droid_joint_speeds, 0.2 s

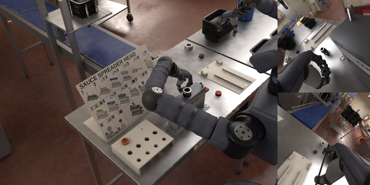R joints 125 76 -88 113 88 -92 42, 461 -360 245, 0 1 -100, 100 -8 0, 71, tips 15 4 125, 24 90 125, 6 90 126, -10 40 66, -21 39 60. L joints 105 17 -109 82 137 -54 -57, 502 -54 45, 0 0 -100, 27 96 0, 26, tips 14 -24 124, 24 -65 126, 6 -66 125, -10 -40 60, -21 -40 54. Torso joints 624. Base. Camera -195 908 1070, 55 -51 -66, -73 -68 -9

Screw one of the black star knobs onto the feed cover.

[0.00, 0.01, 0.00, 0.00, 0.00, 0.00, -0.01, 0.26, 0.000, 0.000, 0.000, 0.000, 0.000, 0.000, 0.000, 0.000, 0.000, 0.000, 0.000, 0.000, 0.000, 0.000, 0.000, 0.97, 0.47, -0.65, 0.94, -0.13, 0.98, 1.72, 0.89, 0.000, 0.000, 0.000, 0.000, 0.000, 0.000, 0.000, 0.000, 0.000, 0.000, -0.005, -0.007, -0.003, 0.001, -0.008, -0.002, 0.000, 0.000, 0.00]
